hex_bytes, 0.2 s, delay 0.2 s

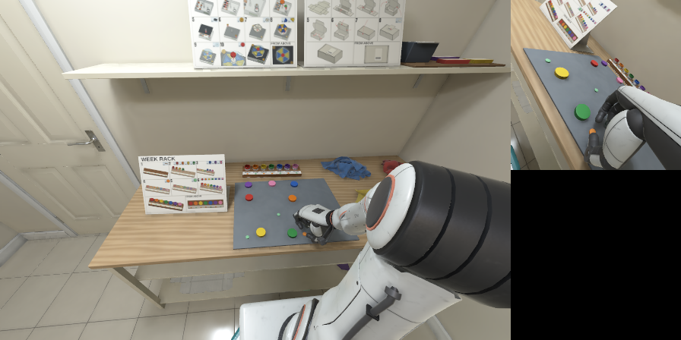R 225 711 425, 0 100 1, -51 -1 86, 13, tips 24 42 155, 25 91 157, 9 62 105, -14 57 94, -30 56 85. Base. Camera 736, 0 63 78, 100 0 0

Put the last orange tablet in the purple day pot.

800800800800800800E7A800800800800800800800800800800800800800800800800800800
